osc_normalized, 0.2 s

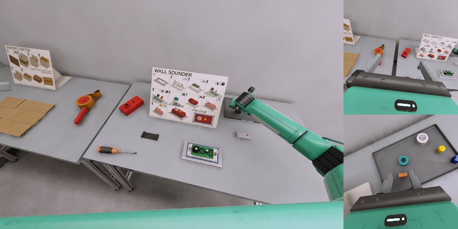R 718 -442 54, 52 -32 -79, -52 -86 1, 46. L 442 456 474, 83 -25 -50, -30 -95 -2, 110. Base. Head -2 49. Camera 133 -3 683, 66 -3 -75, -4 -100 0

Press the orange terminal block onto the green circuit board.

[0.003, -0.008, 0.004, 0.000, 0.000, 0.000, 0.16, 0.000, 0.000, 0.000, 0.000, 0.000, 0.000, -1.00, 0.000, 0.000, 0.000, 0.000, 0.000]
